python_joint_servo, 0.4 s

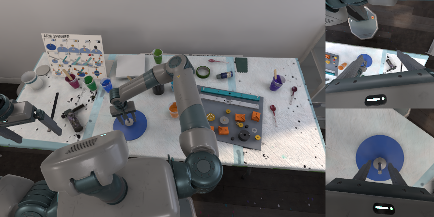R joints 89 8 -115 97 85 -65 87, 533 34 50, 0 0 -100, -6 100 0, 64. L joints 139 60 -90 137 -41 100 -99, 303 277 484, 0 0 -100, 0 100 0, 128. Torso joints 723. Base. Camera -55 -139 1098, 51 -3 -86, -18 -98 -7
right.servo_j([1.550, 0.143, -2.011, 1.695, 1.483, -1.135, 1.513])
right.gripper.move(0.064)
left.servo_j([2.433, 1.051, -1.570, 2.390, -0.723, 1.747, -1.723])
left.gripper.move(0.128)
torso.move(0.723)
base.move(0.000, 0.000, 0.000)

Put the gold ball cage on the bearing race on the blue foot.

right.servo_j([1.688, 0.232, -1.936, 1.830, 1.593, -1.215, 1.509])
left.servo_j([2.431, 1.052, -1.572, 2.396, -0.726, 1.742, -1.721])
torso.move(0.726)
